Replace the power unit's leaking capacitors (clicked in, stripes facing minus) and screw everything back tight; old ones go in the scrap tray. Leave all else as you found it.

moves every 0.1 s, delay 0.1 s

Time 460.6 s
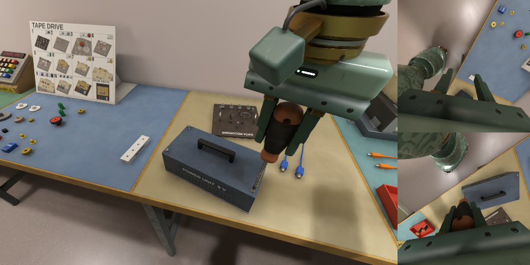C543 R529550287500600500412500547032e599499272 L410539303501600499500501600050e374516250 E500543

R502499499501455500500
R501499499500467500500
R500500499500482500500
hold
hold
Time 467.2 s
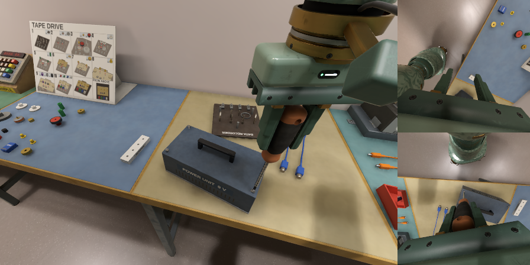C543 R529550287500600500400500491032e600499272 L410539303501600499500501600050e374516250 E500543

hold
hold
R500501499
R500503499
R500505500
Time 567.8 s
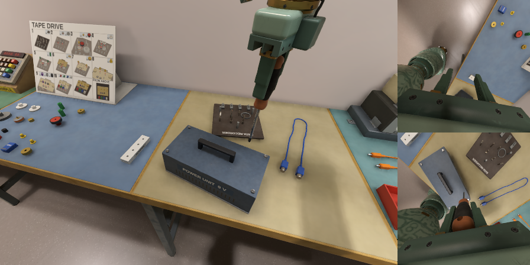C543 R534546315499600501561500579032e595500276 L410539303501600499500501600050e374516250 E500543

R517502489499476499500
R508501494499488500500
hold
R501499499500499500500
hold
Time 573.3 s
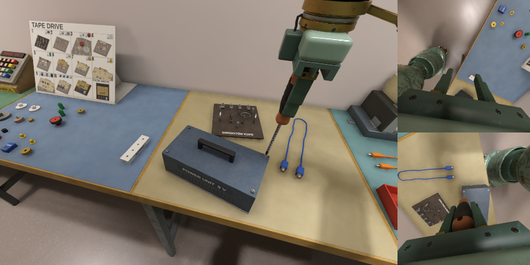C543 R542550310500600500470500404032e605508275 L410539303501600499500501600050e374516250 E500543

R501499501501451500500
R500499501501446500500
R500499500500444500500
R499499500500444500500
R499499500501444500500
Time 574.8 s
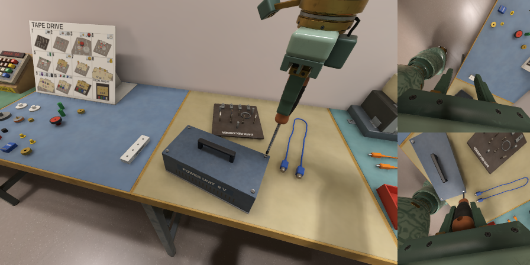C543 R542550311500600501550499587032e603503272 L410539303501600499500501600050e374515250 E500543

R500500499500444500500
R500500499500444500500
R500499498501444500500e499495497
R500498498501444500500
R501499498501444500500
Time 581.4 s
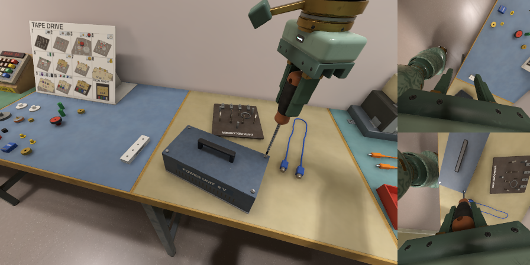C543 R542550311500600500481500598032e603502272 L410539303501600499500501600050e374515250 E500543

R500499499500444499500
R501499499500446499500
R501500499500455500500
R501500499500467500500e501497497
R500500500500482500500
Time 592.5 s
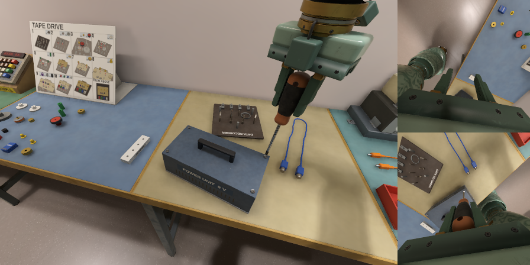C543 R542551311500600501572501431032e604507274 L410539303501600499500501600050e374516250 E500543

R499500499500444500500e498494497
R499500500500444500500
R500499499501444500500
R500499499501444500500
R499499499501444500500
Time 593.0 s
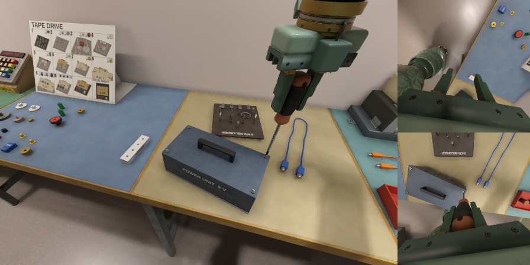C543 R542550311500600500597500524032e603504273 L410539303501600499500501600050e374515250 E500543

R499499499500444500500
R499499499500444500500
R500499499500444500500
R500499499501444500500
R500500499501444500500
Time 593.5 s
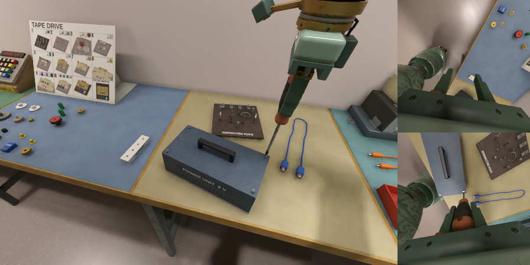C543 R542550311500600500531500595032e603503273 L410539303501600499500501600050e374515250 E500543

R501500498501444500500
R501499498500444499500e499495497
R500499499500444499500
R500499499500444500500
R501500499500446500500
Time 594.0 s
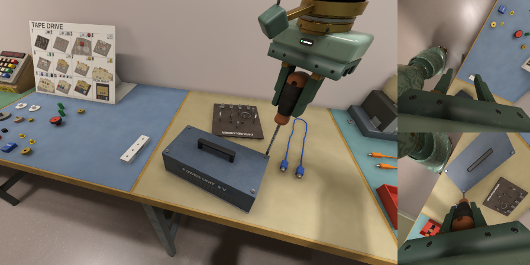C543 R542550310500600500444500583032e603502272 L410539303501600499500501600050e374515250 E500543

R501499499501456500500
R500499499501468500500
R500499499500482500500
hold
hold
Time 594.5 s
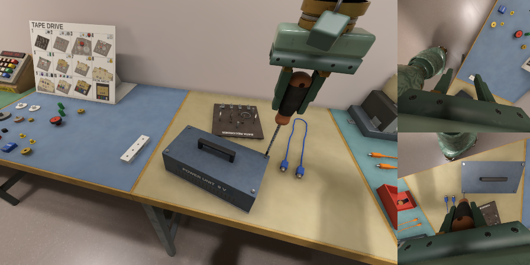C543 R542550310500600500404500528032e604502271 L410539303501600499500501600050e374515250 E500543

hold
R500501500
R500502500
R500505500
R500506500500501500500
R500505499500511500500
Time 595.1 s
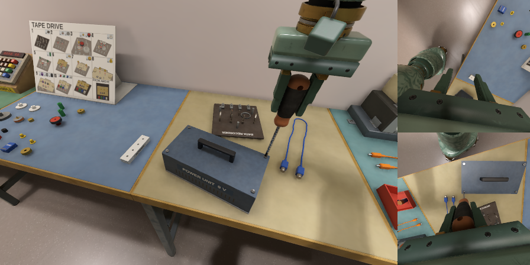C543 R542552310500600500404500527032e604502272 L410539303501600499500501600050e374515250 E500543

R500503500500523500500
R500503500500538500500
R500503500500550500500
R500503500500555500500e500500500
R500503500500556500500
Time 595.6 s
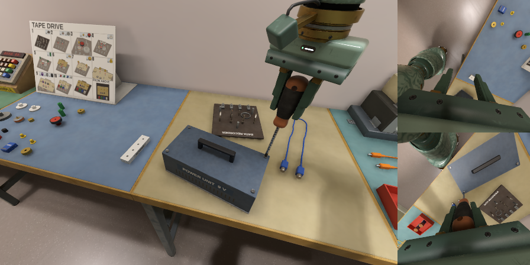C543 R542552310500600500436500577032e604503272 L410539303501600499500501600050e374516250 E500543

R500503501500557500500
R500503501500557500500
R501503501500557500500
R501503501500556500500
R501503501500556500500
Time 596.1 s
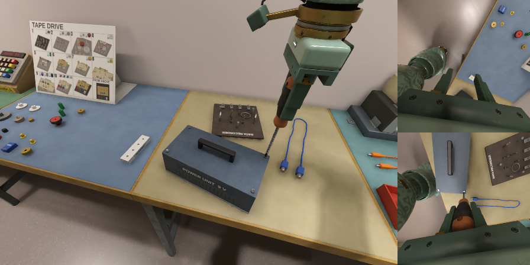C543 R542552311500600500531500595032e603504273 L410539303501600499500501600050e374516250 E500543

R501503500500557500500
R501503500500557500500
R501503500500557500500
R501503501500557500500
R501503501500557500500
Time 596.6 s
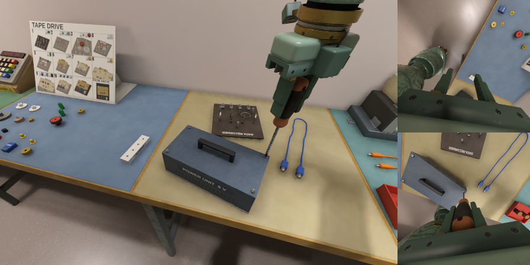C543 R542552311500600500594500534032e604506274 L410539303501600499500501600050e374516250 E500543

R501503500500557500500
R501503500500556500500
R502503500500556500500e502502500
R502503500500557500500
R501503500500557500500
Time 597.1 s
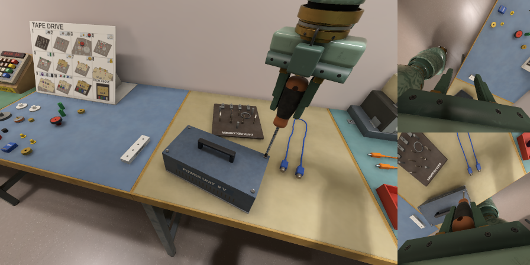C543 R542553311500600500572500431032e605507275 L410539303501600499500501600050e374516251 E500543

R501503500500557500500
R501503500500557500500
R501503500500555500500
R501503500500545500500
R501502500500533500500
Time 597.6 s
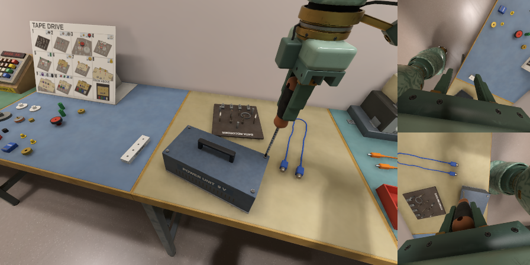C543 R542553311500600500482500402032e605510276 L410539303501600499500501600050e374516251 E500543

R501498500500519500500
R501494500500505499500
R500493500500490499500
R500496499501477499500
R500498499501462500500
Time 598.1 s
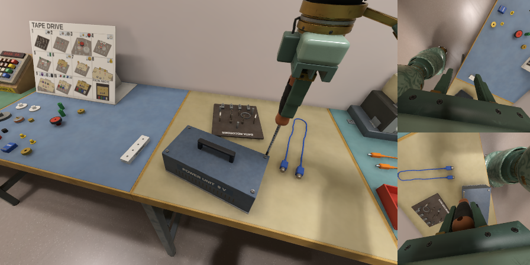C543 R542551311500600500471500404032e605509276 L410539303501600499500501600050e374516250 E500543

R500499500500451500500
R500499500500446500500
R500500500500445500500
R500499500501444500500
R500499500501444500500
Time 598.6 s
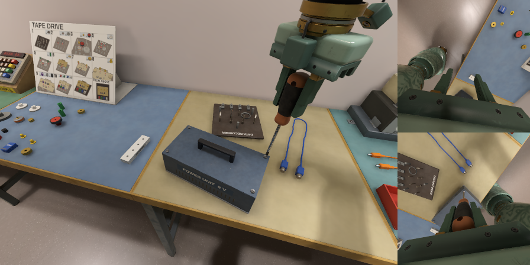C543 R542551311500600500548500412032e604507275 L410539303501600499500501600050e374516250 E500543

R499499500501444500500
R499500499500444500500
R499500499500444500500
R500499499501444500500e499495497
R500499499501444500500
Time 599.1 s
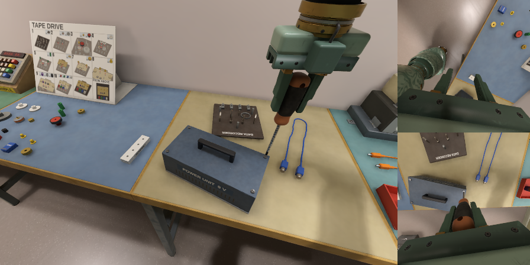C543 R542551311500600500600500504032e604506274 L410539303501600499500501600050e374516250 E500543

R499499499501444500500
R499499500501445500500
R500499499500444500500
R500499499500444499500
R500499499501444499500
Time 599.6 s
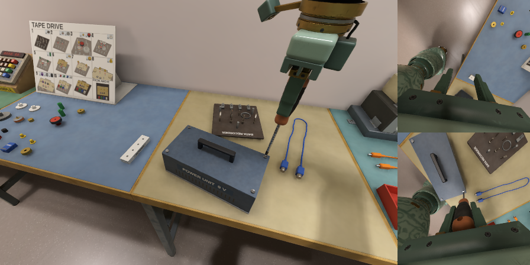C543 R542551311500600500558500581032e604504273 L410539303501600499500501600050e374515250 E500543

R500499499501444500500
R501500498500444500500e500496497
R501500498500444500500
R500499499500444500500
R500499499500444500500
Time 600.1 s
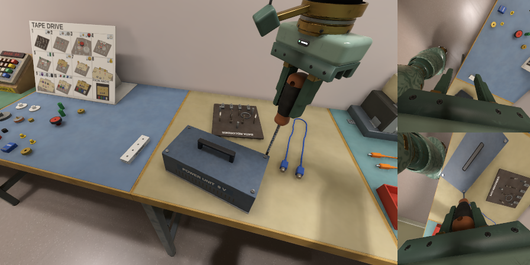C543 R542551310500600500452500588032e603502272 L410539303501600499500501600050e374515250 E500543

R500499499501446500500
R501499499501456500500
R501499499500468499500
R500500500500482499500
hold
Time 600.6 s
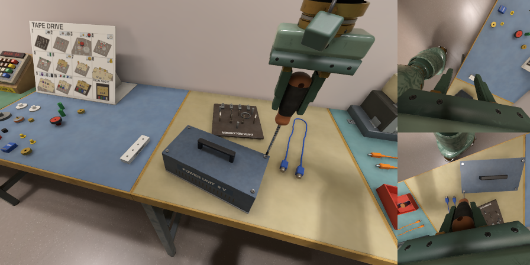C543 R542551310500600500404500529032e603502271 L410539303501600499500501600050e374516250 E500543

hold
hold
R500500499
R500502499
R500505500
R501507500500501500500
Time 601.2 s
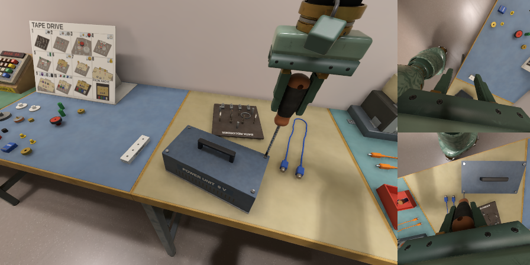C543 R542552310500600500404500527032e603502272 L410539303501600499500501600050e374516250 E500543

R500505500500511500500
R500503500500524500500
R500503500500540500500
R500503500500551500500
R500503500500557500500e501501500
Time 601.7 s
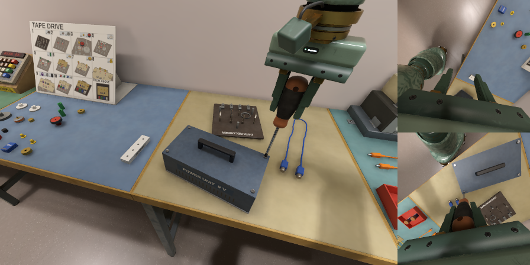C543 R542553310500600500423500564032e604503272 L410539303501600499500501600050e374516250 E500543

R500503500500559500500
R501503500500559500500
R501503501500558500500
R501503501500553500500
R500503501500547500500
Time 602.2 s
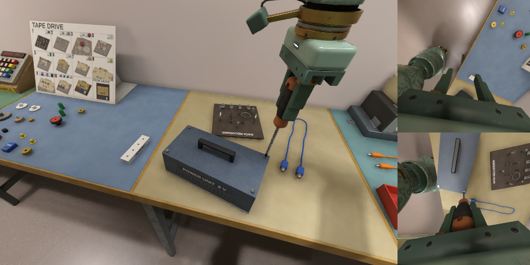C543 R542553311500600500515500599032e604504273 L410539303501600499500501600050e374516250 E500543

R500503500500537500500
R501503500500528500500
R501503500500523500500
R501503500500522500500
R500503500500522500500
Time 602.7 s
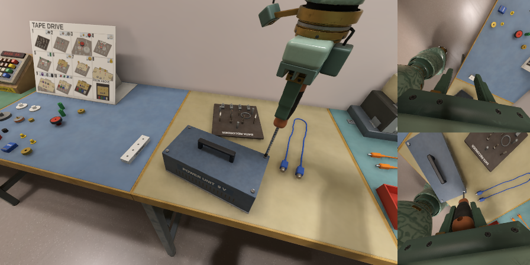C543 R542553311500600500566500575032e604505274 L410539303501600499500501600050e374516250 E500543

R500503500500523500500
R501503500500523500500
R501503500500522500500
R501503501500522500500
R501503501500522500500
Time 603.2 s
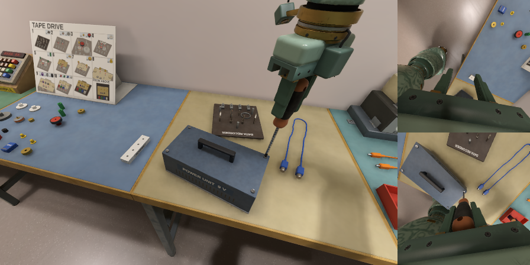C543 R542553311500600500589500545032e604506274 L410539303501600499500501600050e374516250 E500543

R500503500500518500500
R500503500500512500500
R500503500500509500500
R501503500500509500500
R500500500500499500500
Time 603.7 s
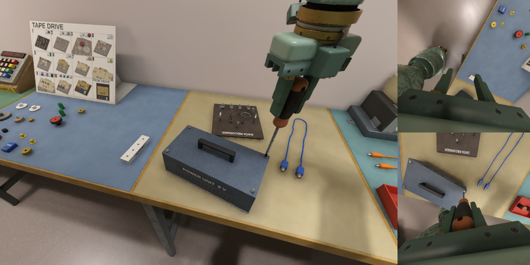C543 R542553311500600500597500523032e604506274 L410539303501600499500501600050e374516250 E500543

hold
R500500500500498500500
hold
hold
R500495499
R500489499
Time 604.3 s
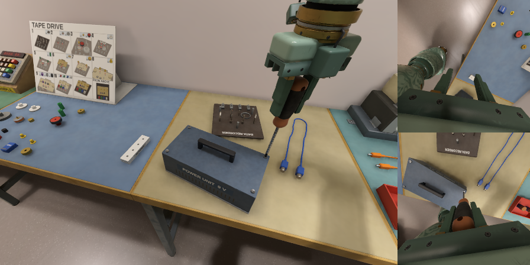C543 R542552311500600500597500525032e604506274 L410539303501600499500501600050e374515250 E500543

R500480499
R498474499500499501500
R491470502501493504500
R483471507501485508500 L501500500
R475484511502477512500 L508500502500500498500
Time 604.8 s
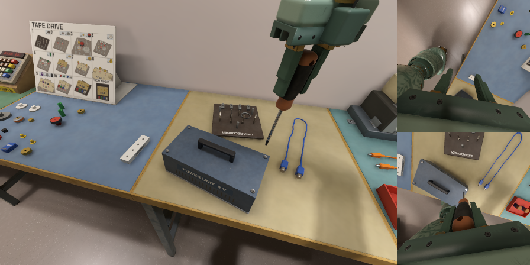C543 R540542311497600500596502528032e602502273 L410539303501600499500501600050e374515250 E500543

R469498513504472515500 L517501505500500495500
R466507514506470517500 L531501511500500490500
R465508515508470517500 L544502515500500486500
R466508515510471517500 L553502518500500484500
R466507515511472517500 L557502519500500483500
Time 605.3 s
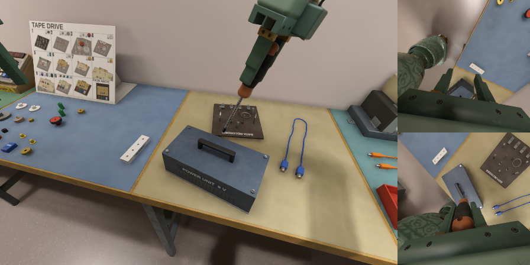C543 R525540318472596500569520570032e598507279 L422539307513599499500501600050e376518257 E500543

R466507514513472517500 L558501519500500482500
R465507514515473518500 L558501519500500481500
R466506514516474518500 L558500520500499481500
R468506514517476516500 L559500520501499482500
R475504511514482513500 L558500519501500482500
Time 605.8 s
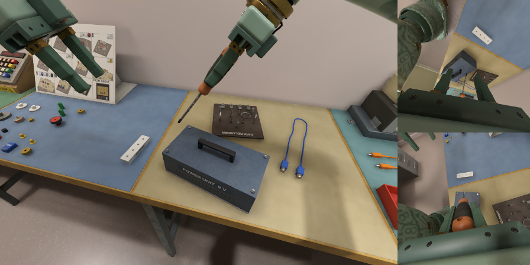C543 R505544326442582500516511598032e595520287 L455540319545589499499502600050e386526273 E500543

R483503507510489509500 L557500519501500482500
R492501503505495505500 L553499518500500483500
L546499515500499485500
L533499510501499489500
L519499506501500493500
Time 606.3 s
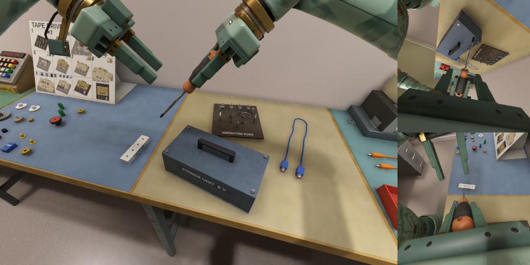C543 R499545329434575501501500600032e592526290 L481540328568573499500502600050e398536285 E500543

L508499503
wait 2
L500499499
B500500499
B502501493
B505502481
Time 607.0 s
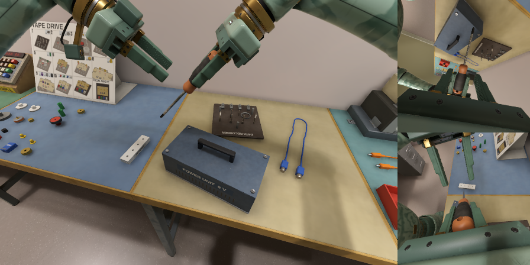C543 R499546329434575501501500600032e592527290 L484540329571570499500501600050e401538287 E500543

L501500500 B509503468
B513504455
B515505445
B517505437
B519505432
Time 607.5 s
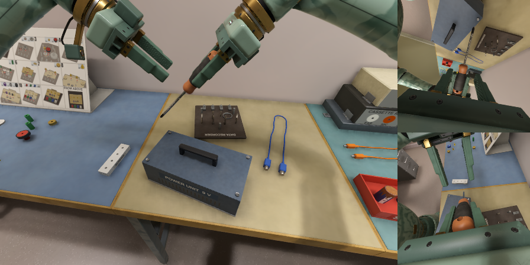C543 R499546329434575501501500600032e594527288 L484540329571570500500501600050e403538290 E500543

B520506430
B519506431
B518505435
B516504442
B513504451
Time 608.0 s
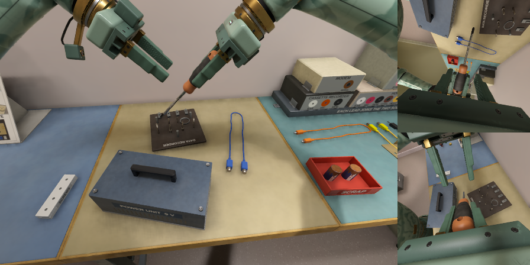C543 R499546329434575501501500600032e592527290 L484540329571570499500501600050e401538287 E500543

B510504463
B507503476
hold
hold
hold
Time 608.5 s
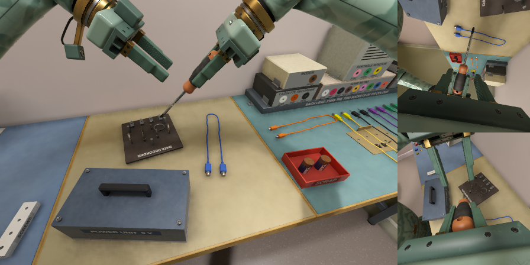C543 R499546329434575501501500600032e592527289 L484540329571570499500501600050e401538287 E500543

hold
hold
L504503499
L509507499
L516512499
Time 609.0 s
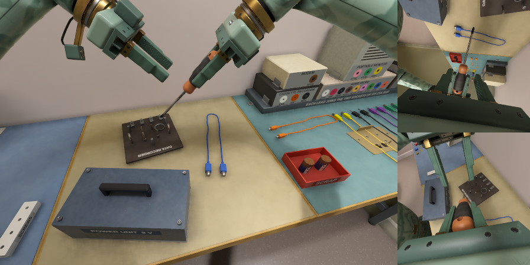C543 R499546329434575501501500600032e592527290 L485540329571570500500501600050e401538287 E500543

L521517499500500500490
L522518499
L518516499
L513511499
L508507499
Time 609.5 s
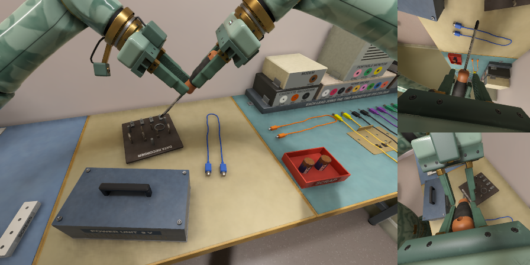C543 R499546329434575501501500600032e592526290 L494548329571570499500501600040e405543290 E500543

L504503499
hold
hold
L499499499500500500460
hold
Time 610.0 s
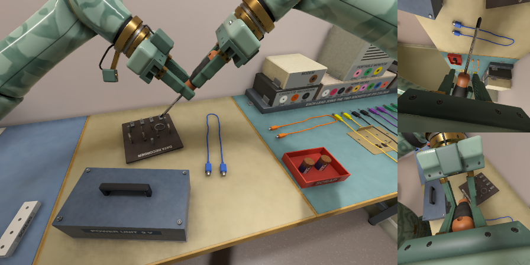C543 R499546329434575501501500600032e592527290 L497551329571570499500501600040e407544291 E500543

hold
hold
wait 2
R500499499500500500523
hold
hold
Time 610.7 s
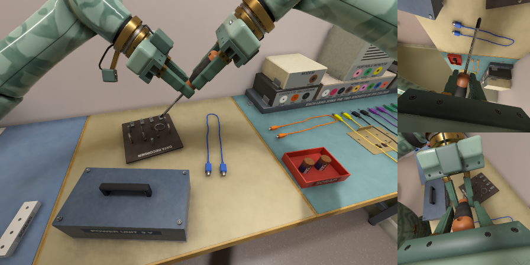C543 R499545329434575500501500600055e592527290 L496551329571570499500501600026e406544291 E500543

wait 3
R503497499
R508491499
R516481499
R525471499
R535468496500500498500 L497500500498498501500
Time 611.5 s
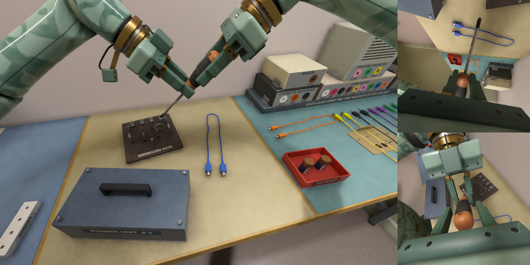C543 R502542329434575500501500600055e594525288 L496551329571570499500501600026e406544290 E500543

R543471492500500496500 L490502503495494503500
R550481488500500492500 L479506506489488506500
R554493484500500488500 L467510509483481509500
R556503481500500485500 L459512512479476511500
R557507480500499484500 L455513514478472512500
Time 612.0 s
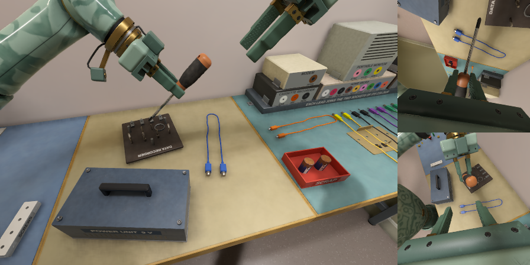C543 R522530326440580501501500600055e605517279 L490553331567574500487512598026e403542289 E500543

R557508480500499484500 L454513514479471512500
R557508480499500484500 L454513513481470513500
R557508480499500483500 L454513513482469513500
R558508479500500483500 L454513514483468513500
R558508479500500483500 L454513514484467512500
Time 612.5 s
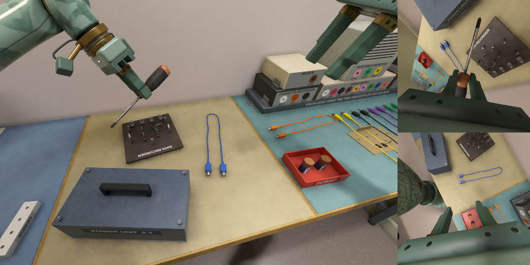C543 R555534315466594501501500600055e617513266 L464561339548588499432538563026e398537285 E500543

R558508480499500484500 L454512514486467513500
R555507481499500484500 L453512514488466513500
R551506483500500485500 L453512514489466513500
R540504486500500488500 L453513514490465513500
R526503490499500492500 L454513514492465513500
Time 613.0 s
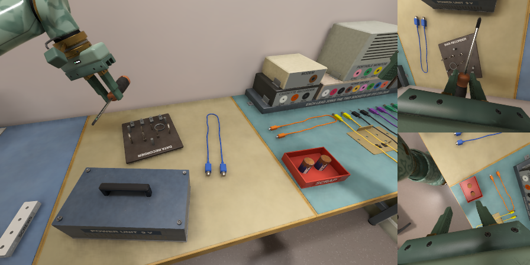C543 R584538305492600501501499600055e626512251 L440568347529596499404529502026e396533284 E500543

R514502495499500495500 L454513514494465513500
L453512514495465513500
L456518514497466512500
L462530512498470511500
L473542508499479508500
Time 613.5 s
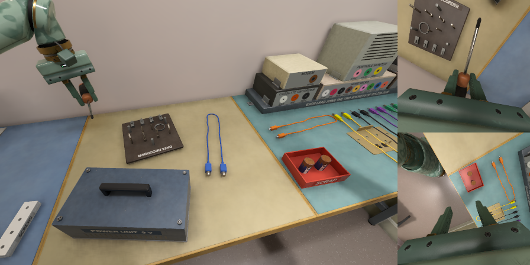C543 R591539303500600500501500600055e628512247 L416575354508600499419506441026e398532285 E500543

L487550504500490504500
L497550501501497501500
L500544500
L500532499
L501520499
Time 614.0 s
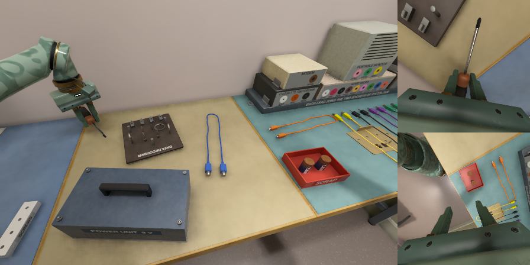C543 R591539303500600500501500600055e628512247 L408599356501600499432500426026e397544285 E500543

L501511499
L500508500
L500505499
L500502499
hold
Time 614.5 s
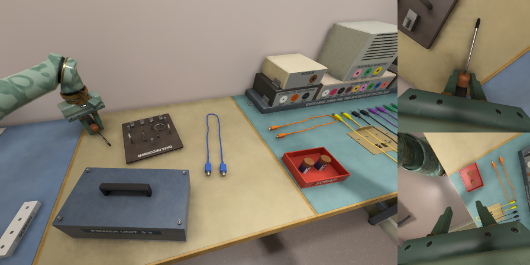C543 R591539303500600500501500600055e628512247 L409606356501600500432500426026e397548285 E500543

hold
L500501499500500500518
hold
hold
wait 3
L500496500
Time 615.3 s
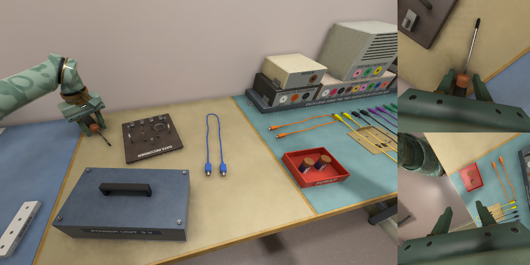C543 R591539303500600500501500600055e628512247 L409606356501600500432500427044e397548285 E500543

L500490500
L500478500
L500464499
L500454496
L502449491
